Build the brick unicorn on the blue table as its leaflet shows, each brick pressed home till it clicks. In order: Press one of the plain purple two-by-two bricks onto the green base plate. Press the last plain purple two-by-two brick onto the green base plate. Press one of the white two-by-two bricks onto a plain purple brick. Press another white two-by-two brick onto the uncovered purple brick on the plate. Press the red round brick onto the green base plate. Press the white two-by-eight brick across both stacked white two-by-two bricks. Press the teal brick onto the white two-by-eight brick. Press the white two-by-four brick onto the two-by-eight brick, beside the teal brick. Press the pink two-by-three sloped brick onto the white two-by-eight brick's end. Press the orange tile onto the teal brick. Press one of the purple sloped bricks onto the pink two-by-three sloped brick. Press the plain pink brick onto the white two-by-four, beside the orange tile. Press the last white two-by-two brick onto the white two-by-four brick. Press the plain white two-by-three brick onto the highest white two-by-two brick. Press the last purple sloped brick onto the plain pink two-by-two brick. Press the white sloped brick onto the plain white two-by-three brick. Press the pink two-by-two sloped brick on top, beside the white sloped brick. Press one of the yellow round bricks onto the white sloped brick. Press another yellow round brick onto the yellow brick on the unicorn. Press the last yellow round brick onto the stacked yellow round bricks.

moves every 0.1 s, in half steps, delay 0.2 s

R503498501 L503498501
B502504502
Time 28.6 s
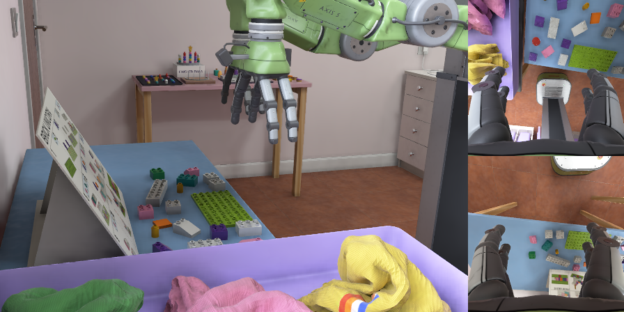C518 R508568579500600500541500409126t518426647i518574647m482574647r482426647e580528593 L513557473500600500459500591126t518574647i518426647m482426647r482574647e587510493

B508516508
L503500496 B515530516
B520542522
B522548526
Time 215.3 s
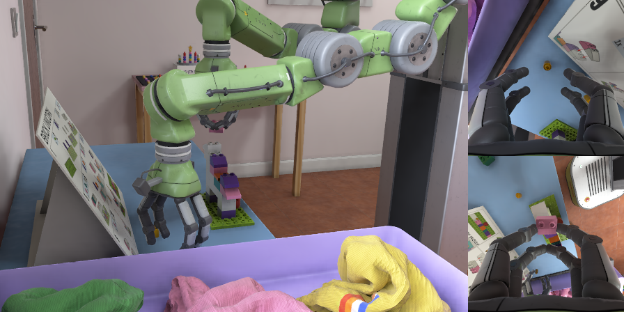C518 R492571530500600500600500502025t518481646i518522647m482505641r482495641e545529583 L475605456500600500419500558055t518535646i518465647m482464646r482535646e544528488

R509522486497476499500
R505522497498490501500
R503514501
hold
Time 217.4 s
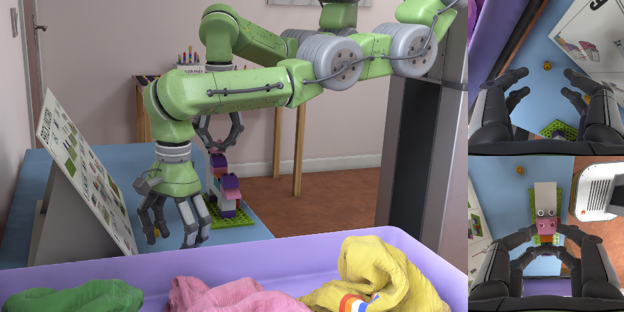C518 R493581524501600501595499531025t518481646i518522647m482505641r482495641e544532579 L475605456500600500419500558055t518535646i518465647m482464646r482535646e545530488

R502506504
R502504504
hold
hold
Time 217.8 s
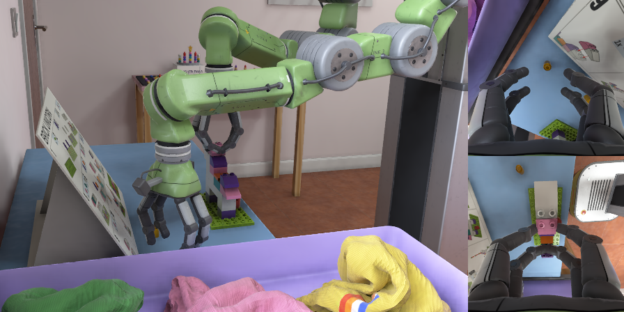C518 R493582523501600501595499531025t518481646i518522647m482505641r482495641e544533579 L475605456500600500419500558055t518535646i518465647m482464646r482535646e545530488

hold
R502512504 Le497510499
R502518504
R503518505t500530485i501456474
R503520505i501456474
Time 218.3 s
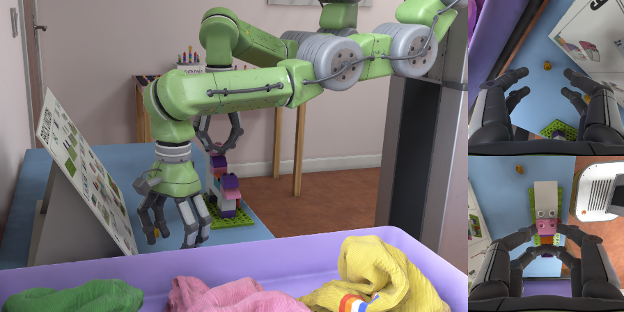C518 R493582523501600501595499531025t518482646i518522647m482505641r482495641e544534579 L475605456500600500419500558055t518535646i518465647m482464646r482535646e545530488

Ri501456474
Rt500531484i500456475
hold
hold
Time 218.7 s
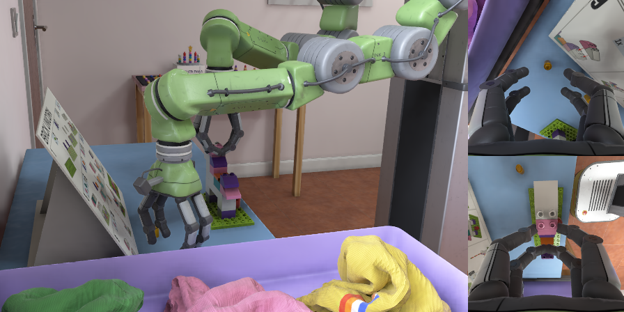C518 R493583523500600501595500531025t518482646i518522646m482505641r482495641e544535579 L476605456500600500419500558055t518535646i518465647m482464646r482535646e545531488

L499510503t500495500i500505499m500505500r500495500
L498522505i500505499
L498530505t500495500i500505500e496520500
L499528503t500496500i500504500m500504500r500496500
L502522504i500504500m500505500r500495500
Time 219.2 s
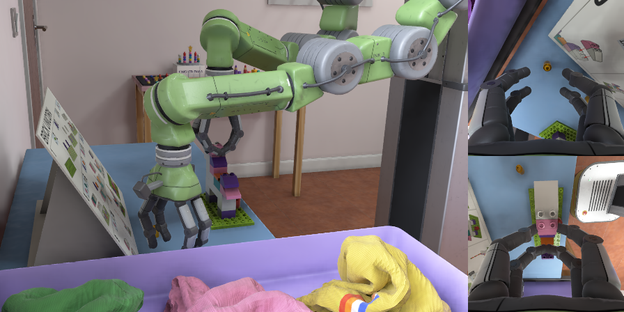C518 R493583523500600501595500531025t518482646i518522646m482505641r482495641e544535579 L475608456500600500419500558048t518532646i518468646m482467646r482532646e544532488

L501510502t500488497i500517496m500518496r500482496
L501506502t500499500i500502500m500502500r500498500
Li500497501m500497501r500504501
hold
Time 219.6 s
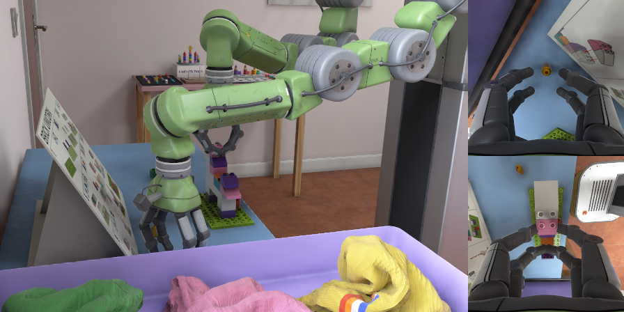C518 R493583523500600502595500530025t518482646i518522646m482505641r482495641e544535579 L475612456500600500419500558034t518525646i518476645m482475645r482524646e544535489

hold
hold
hold
hold
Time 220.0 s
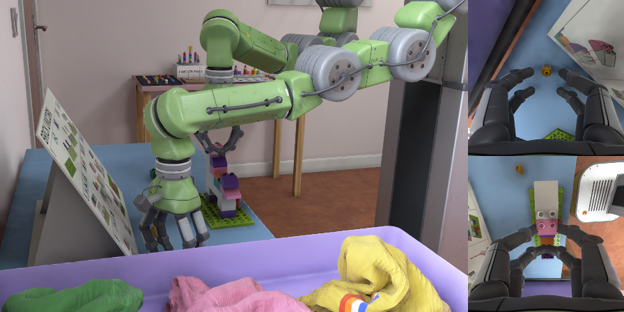C518 R493583523500600501595500530025t518482646i518522646m482505641r482495641e544535579 L475613456500600500419500558038t518527646i518473646m482473646r482528647e544535488

L499500503
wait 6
R503514505t500516494i500475491m500487493r500513493 L500500500499500498500t500495500i500505500m500505500r500495500
R502510504t500499500i500499500m500499500r500501500 Lt500489500i500511500m500511500r500489500
R500506504i500501500m500501500r500499500 Lt500489500i500512500m500512500r500488500
R500502504498500501500t500499500m500501500r500499500 Lt500489500i500512500m500512500r500488500
R501494502t500499500i500501500m500501500r500499500 Lt500496499i500506498m500506498r500494498
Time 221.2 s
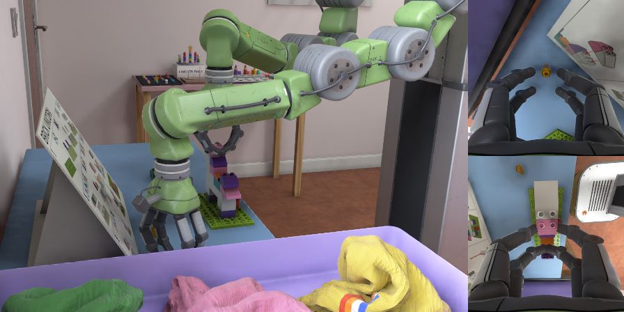C518 R493583523500600502595499530027t518481646i518523646m482506642r482494642e544535579 L475613456500600500419500558028t518522646i518477647m482477647r482523647e543534488

R503488501t500498500i500501500m500502500r500498500 L503494501t500487495i500518492m500518492r500482492
R501478502t500491500i500507500m500515502r500485502 L503484501t500478488i500531482m500529483r500470483
R500468504t500485501i500513500m500523504r500477504 L502468504t500473484i500537476m500532479r500468479
R492460520t500482501i500516500m500527504r500473504 L503442510500498500500m500528481r500472481
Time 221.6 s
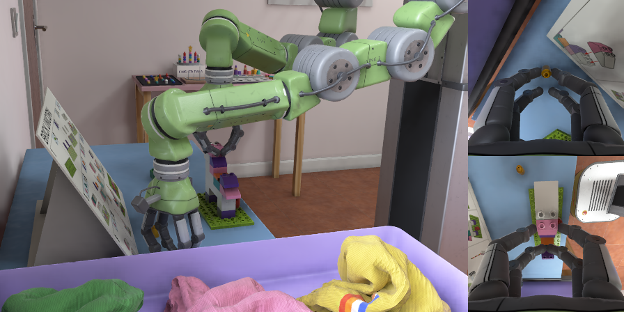C518 R493583524500600501595500530031t518479646i518526647m482508642r482492642e544535579 L475613456500600500419501558011t518514646i518486646m482491644r482509644e543534488

R483458541t500486500i500514500m500522502r500478502 L506422520t500473485i500538476m500529481r500471481
R470464572i500507500m500514501r500486501 L510414540500494500500
R462472595i500502500e494500540 L515416562500492500500
R461482607e492514540 L517424579502490499500
